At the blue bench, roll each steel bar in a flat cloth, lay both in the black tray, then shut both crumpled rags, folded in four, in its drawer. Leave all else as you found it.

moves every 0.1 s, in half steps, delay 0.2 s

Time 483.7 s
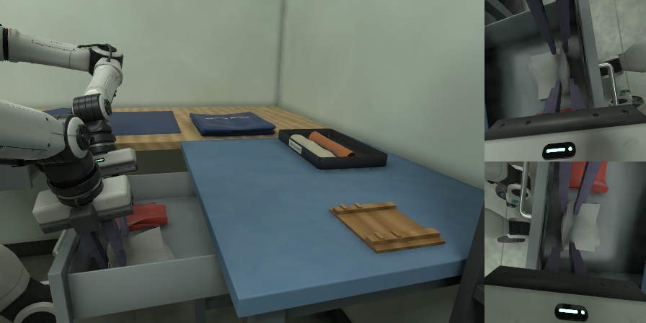C518 R442593370501595531596491525020e436503279 L436593392517594469404509474020e403510482

R491474497496500515503 L491472497496500515500e503480501
R494466499 L494466499498500508503e503478501
R497462499499500503504 L497462499499500503504e501476504
R497456499 L498456501e499478506
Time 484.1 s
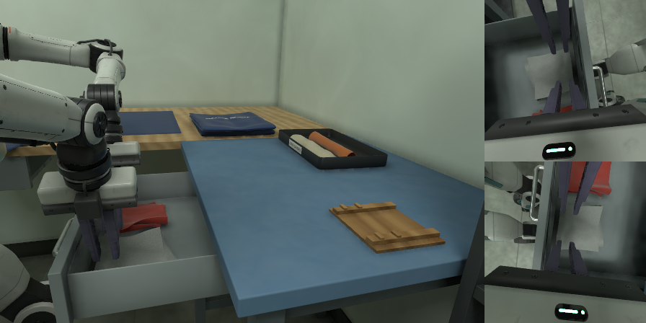C518 R440588370493596529597500525020e437501279 L434588392509594467403500474020e403506482

R500450500500500500504 L500450500e499476506
R499446503 L498446501e499472506
R498444504 L497444502e497468509
R496448505 L496448505e497470509
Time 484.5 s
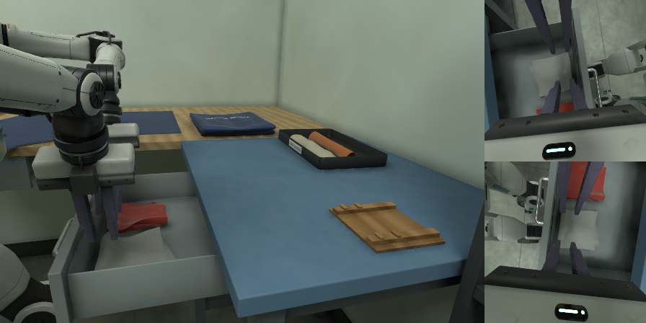C518 R440577370493596529597500525025e435498278 L434577392509594467403500474024e403500484

R496458505e500490500 L496456505500500500503e496474508
R498478504e501494502 L498476504
R498492501
hold
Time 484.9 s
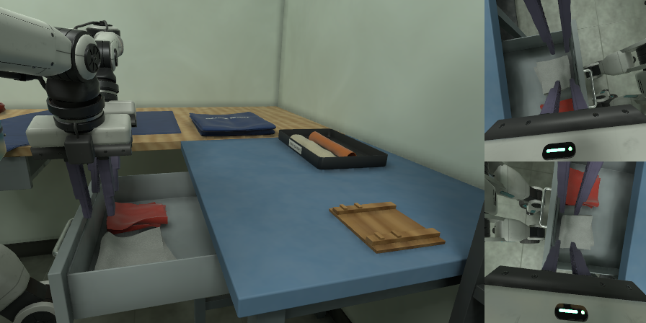C518 R439568371493596528597500525025e435495278 L433568393509594467403500474024e402495485

hold
hold
hold
R492496503497500499500 L496486519503500501500
R482492505494500499500 L494468541503500501503
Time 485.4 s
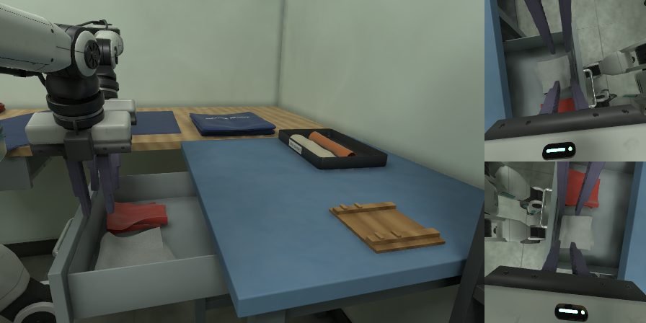C518 R439568371493596528597500525025e435495278 L433568393509594467403500474027e402495485

R471490507493500497500 L492458556503500501500
R466492511492500498497 L492460563506500501503
R462496516492500498500 L491466569507502503500
R455502523491498497500 L492470573507502503500
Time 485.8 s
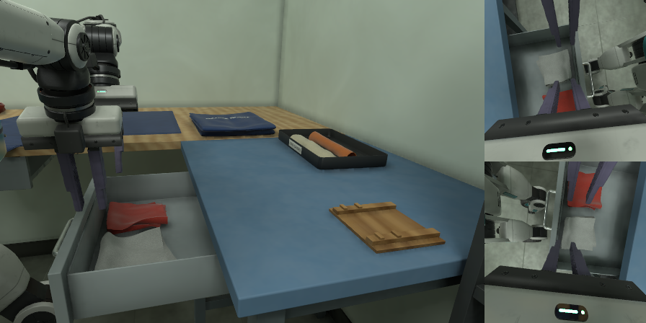C518 R433566373494597524597500525025e439493282 L431560404509595470403501474033e396491493

R447504533489498498500 L490474579507500503500
R443506541487498499500e559482602 L490476582507500503505
R441508542489498498500e552480617 L491478583507500503500
R443510541488498496500 L493480582508500502500
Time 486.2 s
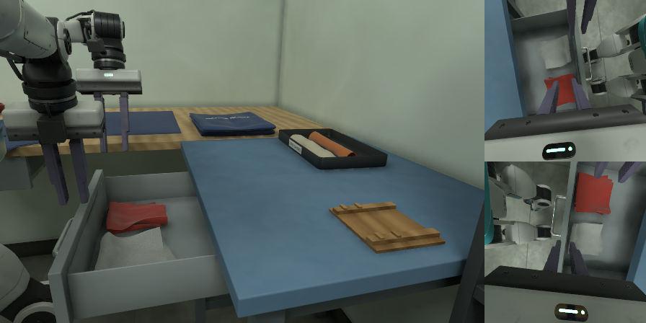C518 R422567379495599516596500526022e450490299 L429554421507596474403500474038e386488503

R451512535491500497500 L494480577509500503500
R462512533492500498500 L496482573509500503506
R471514529492500498500 L500482568509500503500
R477518527492500498500 L502482564508500502504
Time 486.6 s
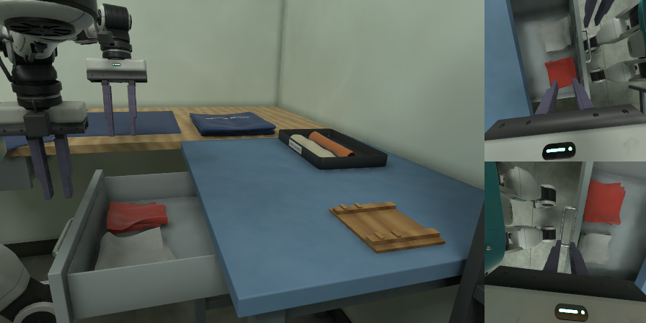C518 R412569387498600507596500527022e458489323 L428549438506598479403500474044e377486510

R483522521493498497500 L505482562508500502500e476488511
R488526518494498499500 L508484558509500503500e481486508
R490530514496500501500 L506486549508500504500e488486503
R494532509497500499500 L506488542507500503500e492494503
